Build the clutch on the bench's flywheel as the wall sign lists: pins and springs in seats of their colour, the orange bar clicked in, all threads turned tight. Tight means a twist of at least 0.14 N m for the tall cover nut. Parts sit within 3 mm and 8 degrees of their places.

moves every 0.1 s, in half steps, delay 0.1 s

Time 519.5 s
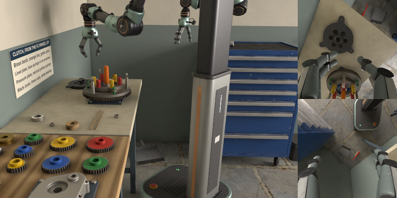C519 R558558709500600500432500427126t500425646i512574647m488574647e635503688 L420571640499600500589501545048t500533645i512468647m488468647e478526587

L448614496500518502500
L448612496500518504500
L460586495500514504500
L472560497500510504500
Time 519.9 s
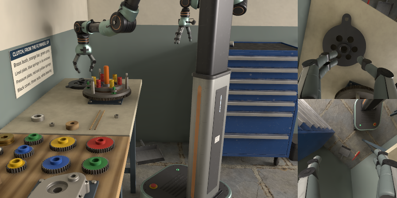C519 R558558709500600500432500427126t500425646i512574647m488574647e635503688 L409594640498600499594502534048t500533645i512468647m488468647e471523588

L486530499
L496508498
hold
hold
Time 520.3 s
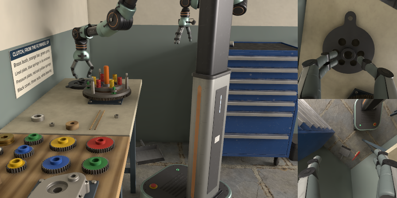C519 R558558709500600500432500427126t500425646i512574647m488574647e635503688 L406600640497600499595503531048t500533645i512468647m488468647e467520591

L502510500500502500500
L504522500
L504526500
L502522498
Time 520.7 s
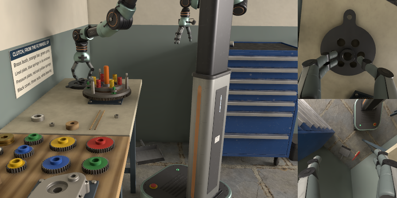C519 R558558709500600500432500426126t500425646i512574647m488574647e635503688 L407603640497600499595503530048t500533645i512468647m488468647e466520592

L502516498
L500508498
L500502498
hold
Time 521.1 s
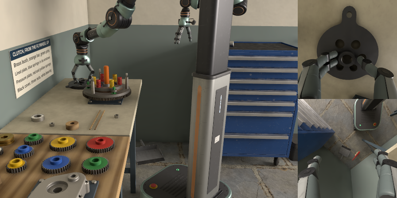C519 R558558709500600500432500427126t500425646i512574647m488574647e635503688 L407606640497600499595503530048t500533645i512468647m488468647e465519593

hold
Lt500492500i500508500m500509500
Lt500488500i500512500m500512500
Lt500488500i500512500m500512500
Lt500492497i500505498m500505498
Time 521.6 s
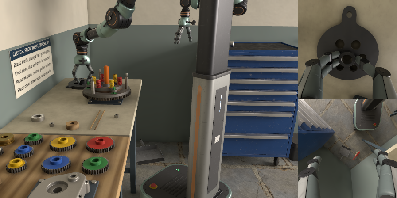C519 R558558709500600500432500427126t500425646i512574647m488574647e635503688 L407606640497600499595503530035t500527646i512475647m488474647e465518593

Lt500475489i500517493m500519493
Lt500461477i500530486m500531485
L500496498t500458475i500533485m500534484
L500492498t500457474i500535484m500536483
L500488498
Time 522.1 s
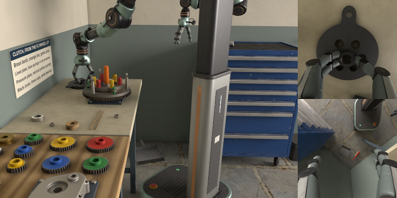C519 R558558709500600500432500427126t500425646i512574647m488574647e635503688 L407607640497600499595503530032t500525645i512476646m488475646e465518593

L500484498
L500478498
L502470494
L505458482500498502500
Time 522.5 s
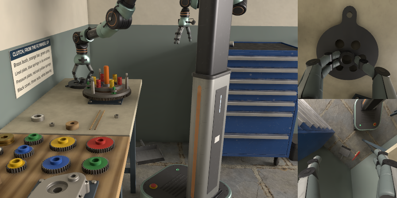C519 R557558709500600500432500427126t500425646i512574647m488574647e635503689 L407605640497600499595503530032t500525645i512476646m488475646e466519592

L513438462500494502500
L518424443502492500500
L521414431502492500500
L523406423500490500500
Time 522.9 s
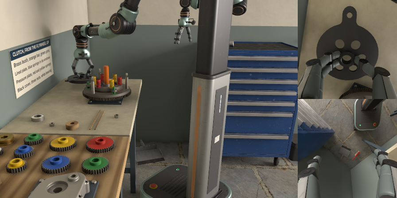C519 R558558709500600500432500427126t500425646i512574647m488574647e635503689 L409595633497600499594503534032t500525645i512476646m488475646e471525583

L525406421500490500500
L525406419500490500500
L525412417500490500500
L525416419498490500500
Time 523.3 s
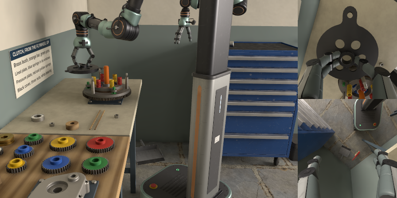C519 R558558709500600500432500426126t500425646i512574647m488574647e635503688 L414577617497600499592503540032t500524645i512476646m488475646e475529565

L525428425498492500500
L522440439500494500500
L516456455500494500500
L509472476
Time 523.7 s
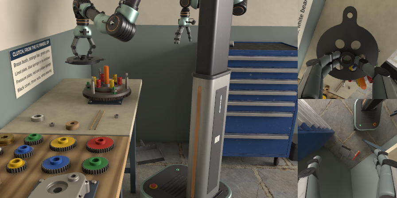C519 R558558709500600500432500426126t500425646i512574647m488574647e635503688 L419563602496600499589504545032t500524645i512476646m488475646e471525544

hold
L502492498
hold
hold
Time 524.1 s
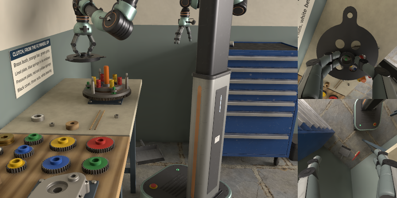C519 R557558709500600500432500427126t500425646i512574647m488574647e634503688 L420560599497600498588504547032t500524645i512476646m488475646e469522539

hold
hold
L504492500
hold
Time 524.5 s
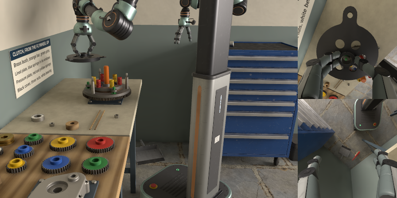C519 R558558709500600500432500427126t500425646i512574647m488574647e635503688 L420560599497600498588504547032t500524645i512476646m488475646e469522539

hold
hold
hold
L516494491
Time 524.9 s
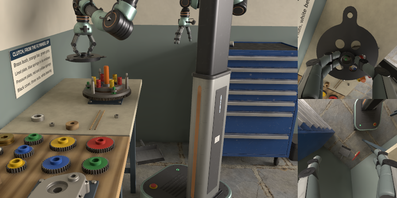C519 R558558709500600500432500427126t500425646i512574647m488574647e635503688 L420560599497600498588504547032t500524645i512476646m488475646e470522539

L529494483
L549494470
L565492460500498498500
L576494453
